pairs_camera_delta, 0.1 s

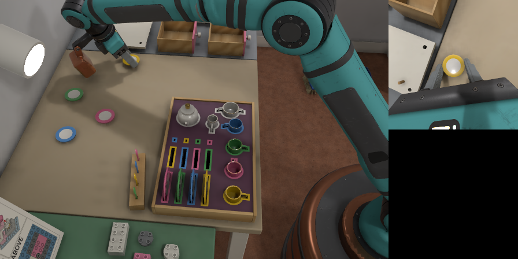R -198 -220 1108, 40 40 82, 47 68 -56, 51. Camera 731, 0 -64 -77

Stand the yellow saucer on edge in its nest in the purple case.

position x=+19 y=+25 z=-47 rotation rx=-4.0 ry=-3.2 rz=+8.6 grip=-6
